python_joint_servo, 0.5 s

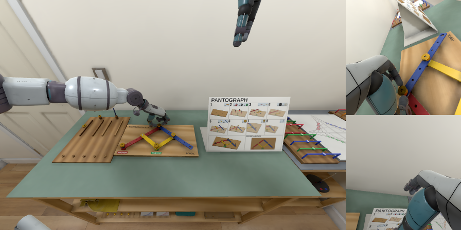R joints 138 29 -73 101 77 -105 74, 689 -14 528, 0 0 -100, 99 -11 0, 119, tips 21 -14 152, 30 130 154, 6 130 155. L joints 125 67 -118 107 100 -34 -19, 681 300 42, -2 -1 -100, -64 77 0, 15, tips 24 -33 133, 26 -83 135, 9 -55 93. Torso joints 451. Base. Camera 210 30 568, 72 27 -63, 35 -94 0
right.servo_j([2.403, 0.508, -1.277, 1.766, 1.346, -1.836, 1.285])
right.gripper.move(0.119)
right.move_thumb(0.021, -0.014, 0.152)
right.move_index(0.030, 0.130, 0.154)
right.move_middle(0.006, 0.130, 0.155)
left.servo_j([2.174, 1.171, -2.059, 1.865, 1.753, -0.597, -0.333])
left.gripper.move(0.015)
left.move_thumb(0.024, -0.033, 0.133)
left.move_index(0.026, -0.083, 0.135)
left.move_middle(0.009, -0.055, 0.093)
torso.move(0.451)
base.move(0.000, 0.000, 0.000)

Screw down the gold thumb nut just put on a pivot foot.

left.servo_j([2.166, 1.169, -2.051, 1.860, 1.774, -0.603, -0.369])
left.gripper.move(0.010)
left.move_thumb(0.024, -0.034, 0.133)
left.move_index(0.026, -0.079, 0.135)
left.move_middle(0.009, -0.054, 0.092)
